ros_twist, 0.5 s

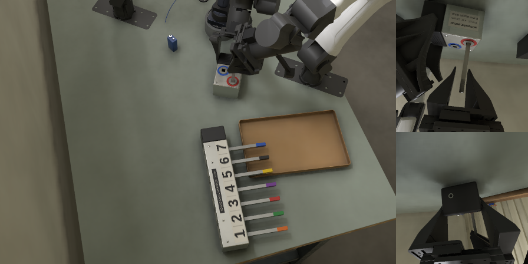R 131 82 38, 71 13 -69, -18 98 -1, 70. L 197 108 117, 14 -80 -58, 99 16 1, 26. Camera 803 286 985, -41 -19 -89, -41 91 -1

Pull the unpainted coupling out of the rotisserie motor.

right_twist: {linear: {x: 0.000, y: 0.000, z: 0.000}, angular: {x: 0.00, y: 0.00, z: 0.00}}
right_gripper: {position: 0.065}
left_twist: {linear: {x: 0.005, y: 0.001, z: 0.000}, angular: {x: -0.01, y: 0.00, z: 0.02}}
left_gripper: {position: 0.000}
